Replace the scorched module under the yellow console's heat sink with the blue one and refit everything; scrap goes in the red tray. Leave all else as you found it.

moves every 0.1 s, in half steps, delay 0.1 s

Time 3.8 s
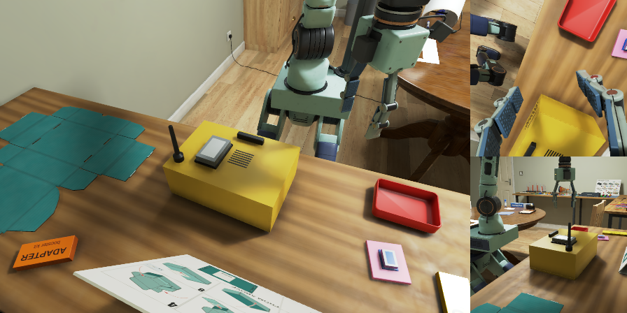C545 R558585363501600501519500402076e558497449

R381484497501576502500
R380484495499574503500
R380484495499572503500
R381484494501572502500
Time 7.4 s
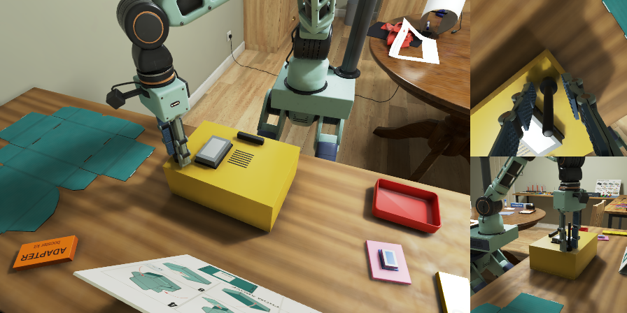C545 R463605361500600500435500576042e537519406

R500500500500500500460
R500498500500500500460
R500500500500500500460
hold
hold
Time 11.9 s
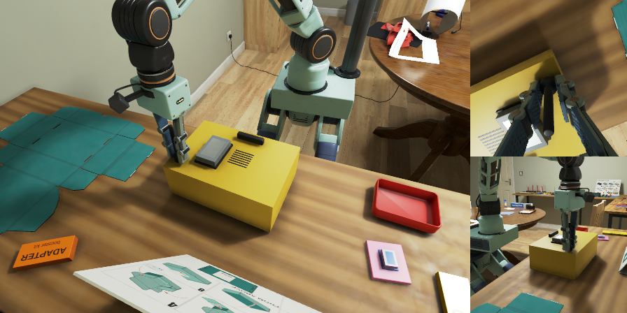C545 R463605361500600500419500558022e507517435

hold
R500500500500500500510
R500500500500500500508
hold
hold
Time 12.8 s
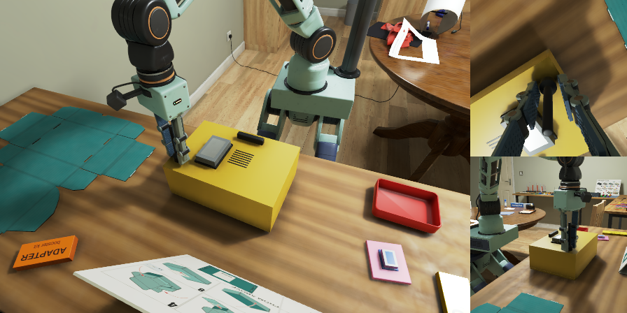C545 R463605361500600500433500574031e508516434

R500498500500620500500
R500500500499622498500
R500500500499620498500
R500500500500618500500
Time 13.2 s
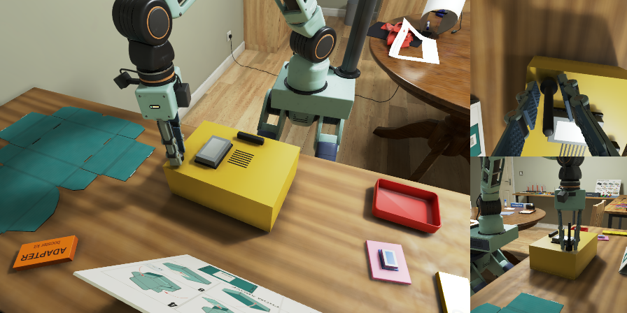C545 R463605361500600500516500599031e512514431

R500500500500618500500
R500500500500618500500
R500500500499620498500
R502500499499622498500
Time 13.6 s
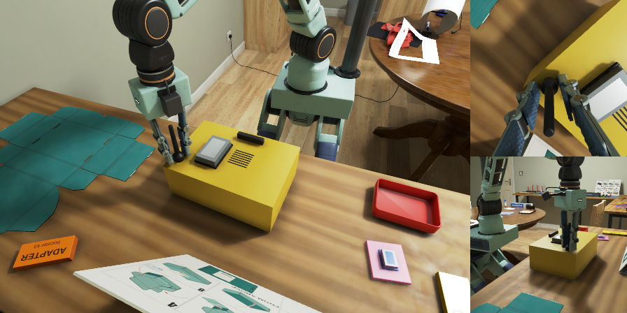C545 R463605361500600500581500559031e516513428

R501500502500618500500
R500500500500616500500
R500500500500618500500
R500500500499618498500
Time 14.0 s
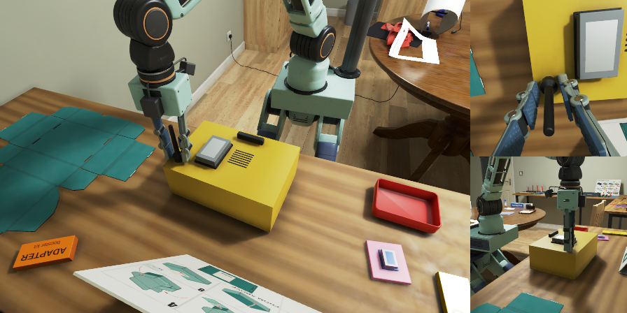C545 R463605361500600500593500462031e520513425

R500500500499618498500
R500500500500620500500
R500500500500618500500
R500500500500620500500
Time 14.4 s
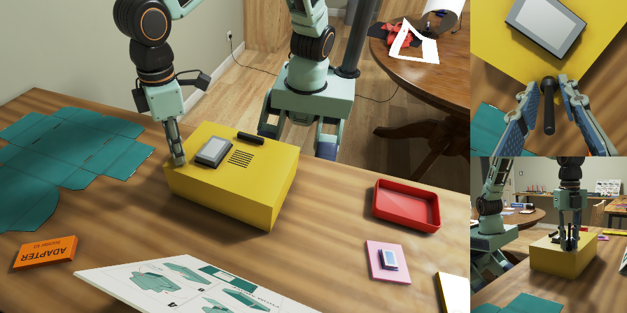C545 R463605361500600500528500404031e524513421

R500502500500618500500
R500502500500618500500
R500500500499618498500
R500500500499618498500
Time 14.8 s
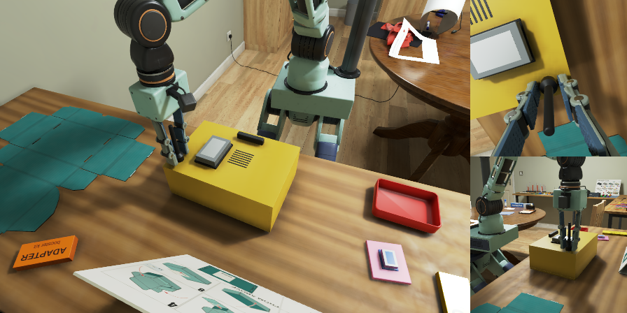C545 R463605361500600500443500418031e527514417

R500500500500620500500
R500500500500622500500
R500500500500620500500
R500502500500620500500
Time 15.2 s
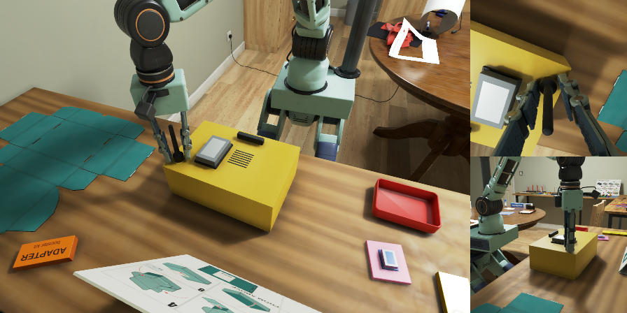C545 R463605361500600500400500494031e531515413

R500502500500618500500
R501500502500600500500
R500500500500578500500e507504492
R500500500500546500500
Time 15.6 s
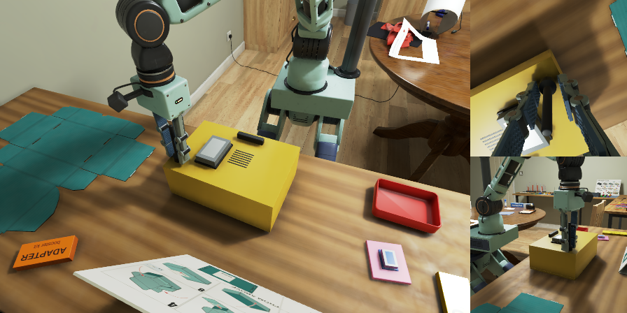C545 R463605361500600500421500561031e534517410

R498500501500518500500
hold
hold
R500500500500498500469
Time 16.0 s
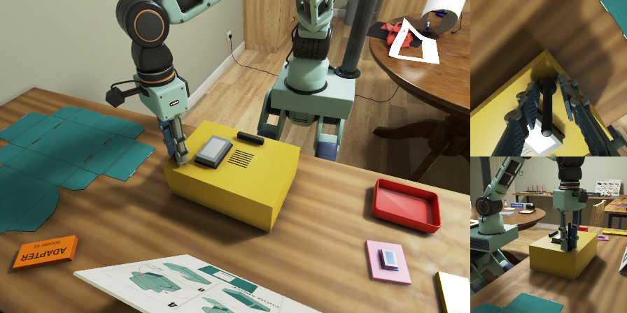C545 R463605361500600500436500577031e535517409

hold
hold
hold
hold
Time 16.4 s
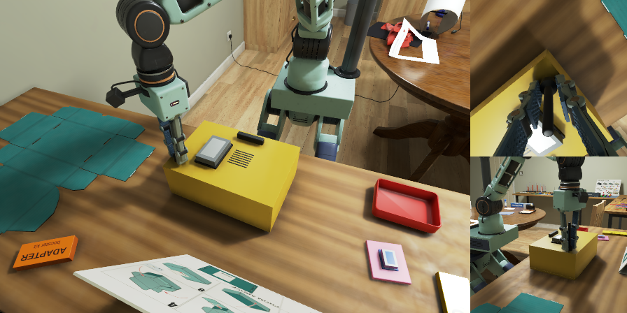C545 R463605361500600500436500576024e535517409

hold
R498500501500498500500
R498500501500460500500
R500500500501412502500
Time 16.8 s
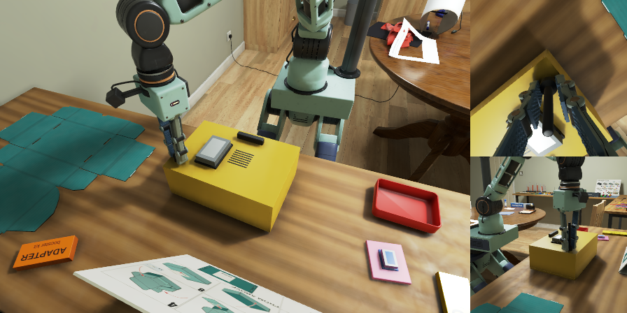C545 R463605361500600500433500574023e535517409

R500500500501386502500
R498500501501382502500
R498500501501380502500
R498498501501380502500
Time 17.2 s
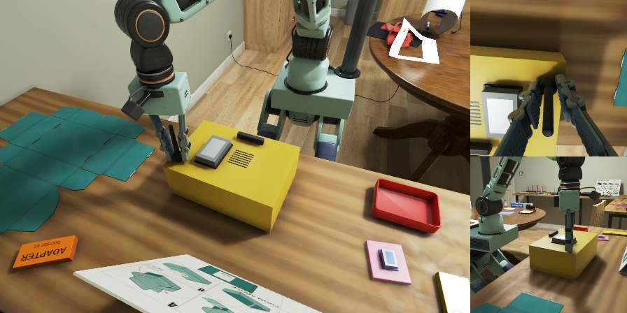C545 R463605361500600500400500500023e531515413

R500498500501378502500
R500498500501382502500
R500498500499380503500
R498498501498380501500
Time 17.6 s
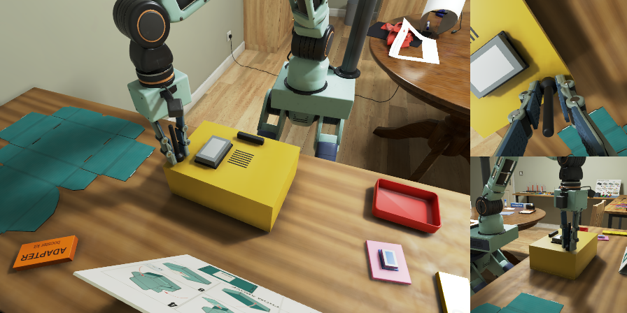C545 R463605361500600501438501421023e528514416

R498498501498382501500
R498498501498382501500
R498498501498382501500
R498498501498382501500
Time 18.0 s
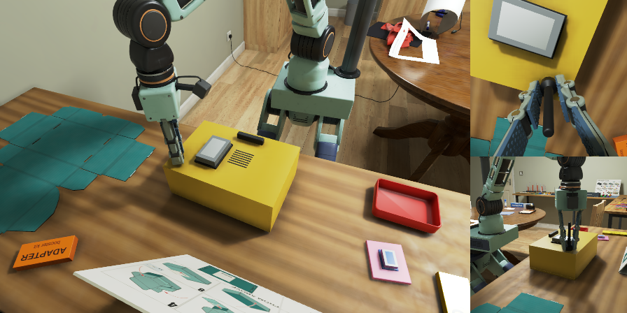C545 R463605361500600501522501402023e524514420

R498498501498380501500
R498498501500378500500
R500498500500380500500
R500498500500382500500
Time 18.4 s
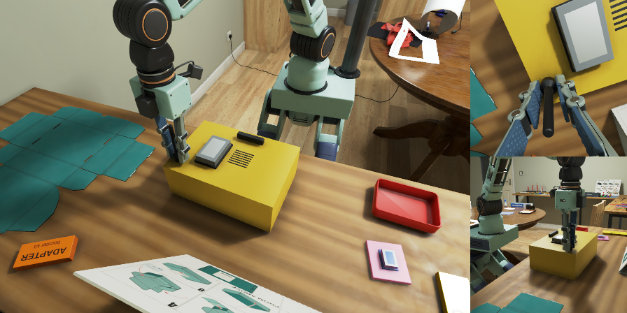C545 R463605361500600500590500457023e521513423

R500496500500380500500
R500496500500380500500
R500496500500382500500
R500496500501380502500
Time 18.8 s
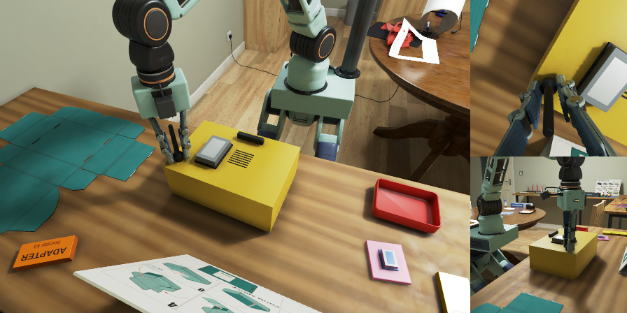C545 R463605361500600500594500533023e518513427

R500496500501380502500
R500496500500380500500
R498496501500380500500
R500496500500380500500e477506520
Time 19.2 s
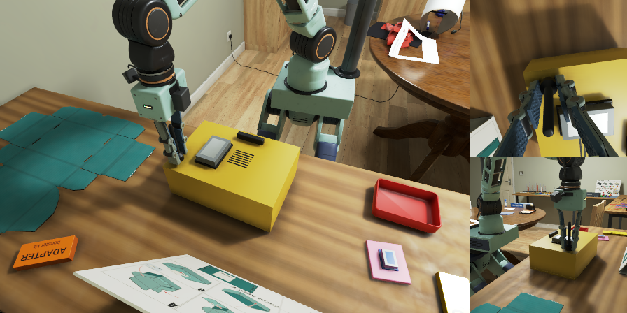C545 R463605361500600500522500598023e514514430

R500496500500382500500
R500496500500384500500
R498496501501400502500
R498496501501424502500
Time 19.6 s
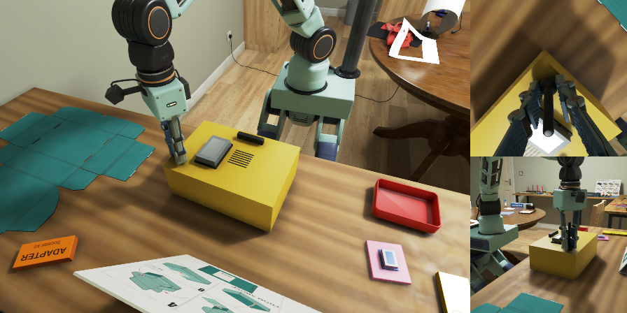C545 R463605361500600500439500579023e509516433

R498496501500454500500
hold
hold
R500500500500500500500
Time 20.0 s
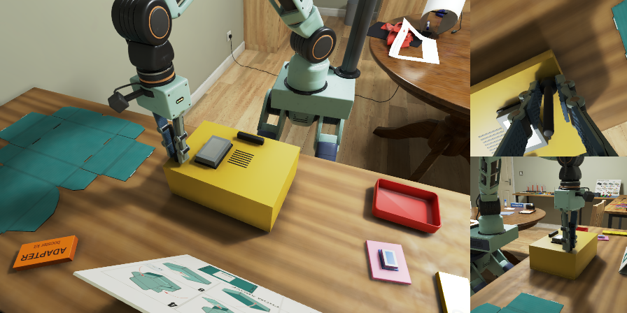C545 R463605361500600500419500558023e507516435

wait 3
R500500500500502500510
R500500500500500500507
hold
hold
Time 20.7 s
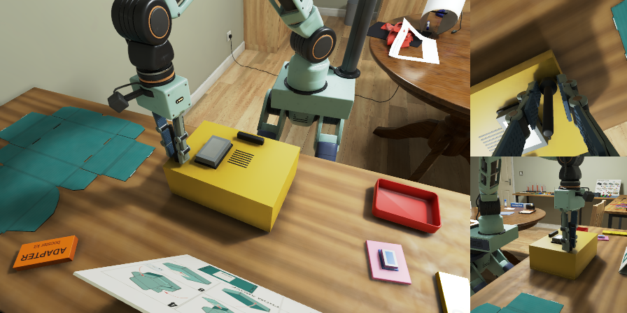C545 R463605361500600500419500558032e507516435

R501500502500502500500
R500500500500532500500
R499498498500580500500
R499498498500610500500
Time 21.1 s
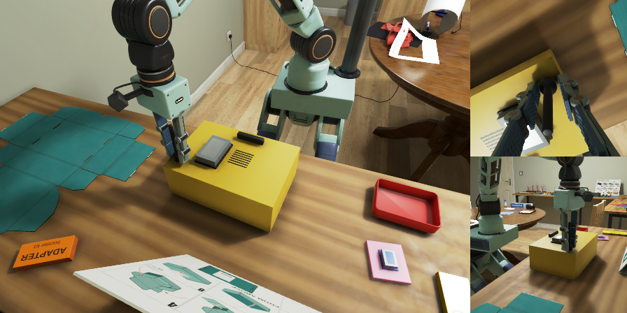C545 R463605361500600500425500566031e508516435

R500498500500616500500
R500498500500618500500
R500500500500622500500
R500500500500618500500
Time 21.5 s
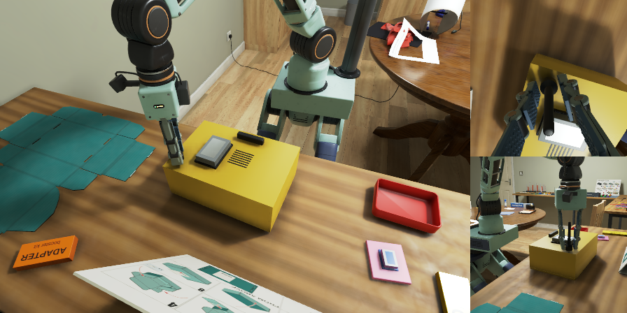C545 R463605361500600500500500600031e512515431

R500500500500618500500
R500500500500620500500
R500500500500618500500
R500500500498620501500
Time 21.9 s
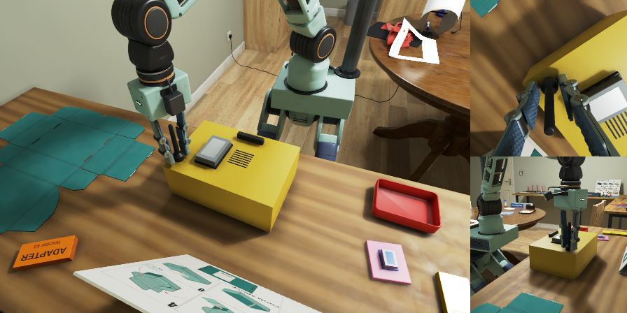C545 R463605361500600501578500562031e516514428

R500500500498618501500
R500500500499618498500
R500500500499620498500
R500500500500620500500
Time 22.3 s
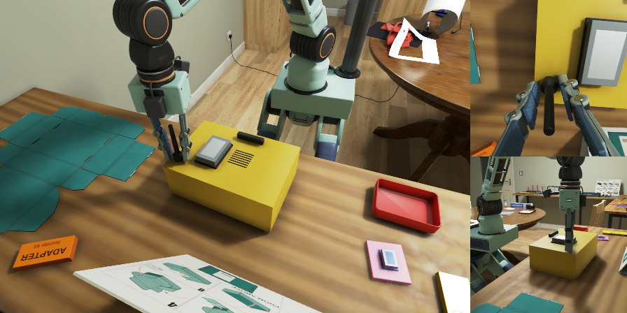C545 R463605361500600500597500478031e520513424

R502500499500618500500
R502500499500618500500
R500502500499620498500
R500500500499618498500
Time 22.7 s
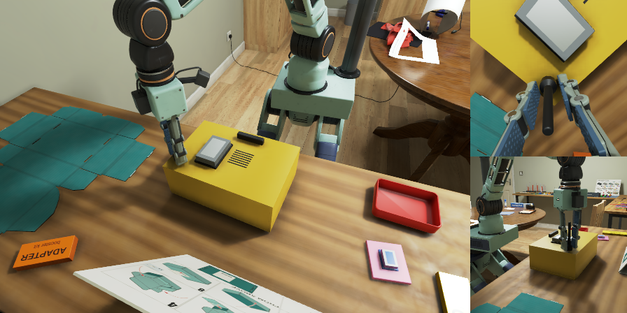C545 R463605361500600500543500410031e524513421

R498500501500620500500
R500500500500620500500
R501502502500618500500
R501502502500620500500
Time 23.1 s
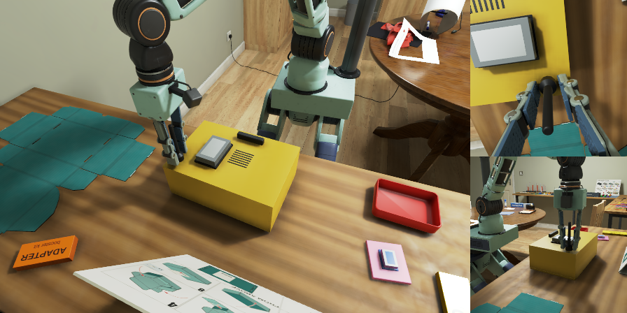C545 R463604361500600500457500410031e527514417

R500500500500618500500
R500500500500622500500
R500500500500622500500
R500502500500620500500
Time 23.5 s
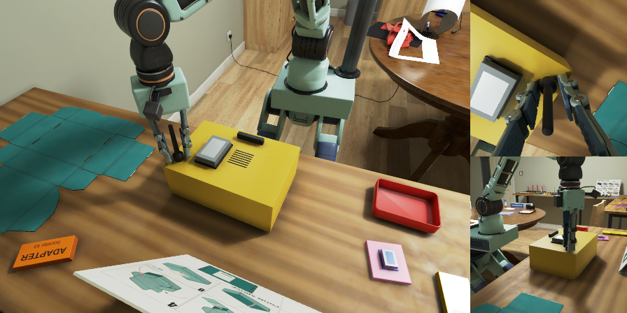C545 R463605361500600500403500478031e531515414

R500500500500618500500
R500500500500606500500
R500500500500582500500e507504492
R500502500500552500500
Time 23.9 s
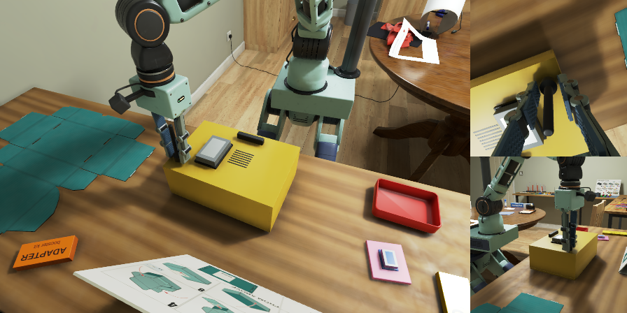C545 R463604361500600500420500560031e534517409

R498500501500522500500
R500500500
hold
R500500500500498500469
